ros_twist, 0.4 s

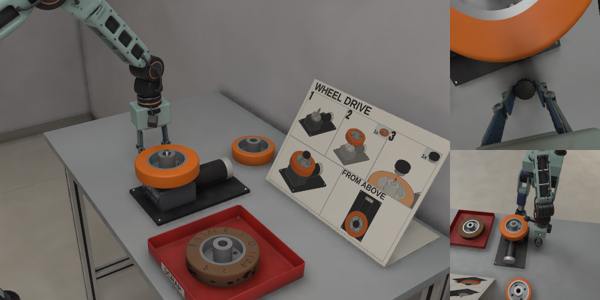R 569 131 29, 1 0 -100, -100 -5 -1, 48. Base. Camera 236 -1091 779, 36 79 -49, 91 -41 0

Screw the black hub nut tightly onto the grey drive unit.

twist: {linear: {x: -0.001, y: -0.002, z: 0.096}, angular: {x: 0.00, y: 0.00, z: 0.30}}
gripper: {position: 0.038}
cmd_vel: {linear: {x: 0.000, y: 0.000}, angular: {z: 0.000}}
